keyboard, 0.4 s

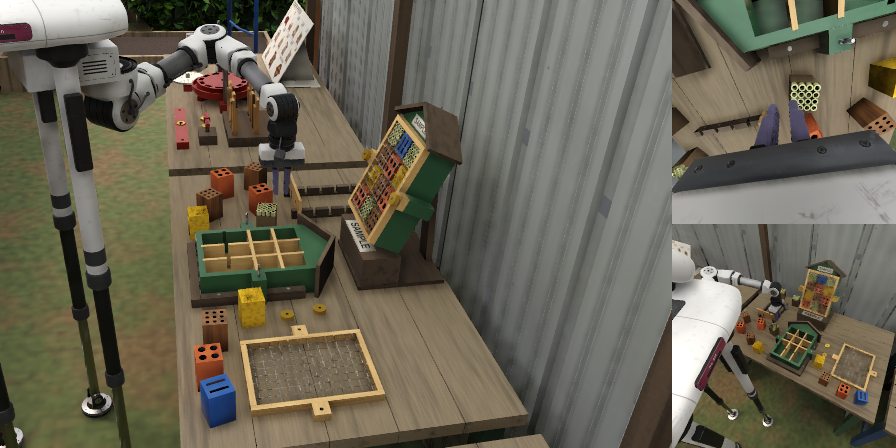R -94 835 1590, 0 100 -1, -97 0 -23, 15. Base. Camera 1730, 3 51 86, 100 -6 0

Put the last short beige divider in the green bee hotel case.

> d24 f3 w90
